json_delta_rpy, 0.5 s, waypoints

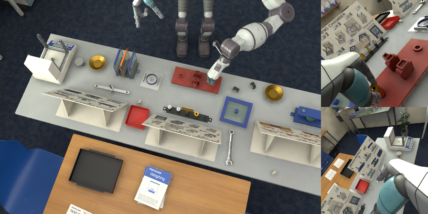R 594 -262 496, 71 36 -61, 8 -90 -43, 83, tips 21 -14 152, 22 125 154, 8 55 93. L 725 98 71, 4 2 -100, -83 55 -2, 9, tips 21 -37 153, 24 -79 154, 9 -54 90. Base. Camera 1587 -80 1933, -34 -7 -94, -4 100 -6

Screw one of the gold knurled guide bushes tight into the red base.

{"right": {"position": {"x": 0.0, "y": -0.2, "z": 0.0}, "rotation": {"roll": 0.1, "pitch": 0.2, "yaw": 0.0}, "thumb": {"thumb_x": -0.1, "thumb_y": 0.2, "thumb_z": 0.1}, "index": {"index_x": -0.2, "index_y": 4.1, "index_z": -1.6}, "middle": {"middle_x": 0.0, "middle_y": 0.0, "middle_z": -0.1}}, "left": {"position": {"x": 1.2, "y": 0.6, "z": 1.2}, "rotation": {"roll": 0.2, "pitch": 0.0, "yaw": -17.1}, "grip": 0.00, "thumb": {"thumb_x": 3.0, "thumb_y": -27.0, "thumb_z": -10.0}, "index": {"index_x": 3.7, "index_y": 24.3, "index_z": -8.7}, "middle": {"middle_x": 0.1, "middle_y": 0.2, "middle_z": -7.6}}}
